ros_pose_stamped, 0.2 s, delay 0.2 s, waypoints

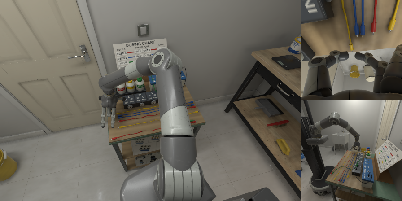R 672 92 820, 6 14 -99, -90 43 0, 15, tips 0 -20 158, 30 125 157, 0 18 160, -30 125 157. Base. Head -28 50. Camera 8 121 1665, 57 -30 -77, -46 -89 0
pose: {position: {x: 0.6725, y: 0.0923, z: 0.8199}, orientation: {x: -0.531, y: 0.844, z: 0.042, w: 0.064}}
gripper: {position: 0.0150}
thumb: {thumb_x: 0.0000, thumb_y: -0.0200, thumb_z: 0.1579}
index: {index_x: 0.0303, index_y: 0.1245, index_z: 0.1572}
middle: {middle_x: 0.0000, middle_y: 0.0183, middle_z: 0.1603}
ring: {ring_x: -0.0303, ring_y: 0.1247, ring_z: 0.1569}
base: {forward: 0.0000, left: 0.0000, turn_left: 0.000}
head: {pan: -0.480, tilt: 0.878}

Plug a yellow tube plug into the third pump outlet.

pose: {position: {x: 0.6697, y: 0.0784, z: 0.7969}, orientation: {x: -0.557, y: 0.827, z: 0.051, w: 0.058}}
gripper: {position: 0.0149}
thumb: {thumb_x: 0.0000, thumb_y: -0.0199, thumb_z: 0.1579}
index: {index_x: 0.0303, index_y: 0.1238, index_z: 0.1574}
middle: {middle_x: 0.0000, middle_y: 0.0191, middle_z: 0.1601}
ring: {ring_x: -0.0303, ring_y: 0.1242, ring_z: 0.1571}
base: {forward: 0.0000, left: 0.0000, turn_left: -0.001}
head: {pan: -0.476, tilt: 0.879}
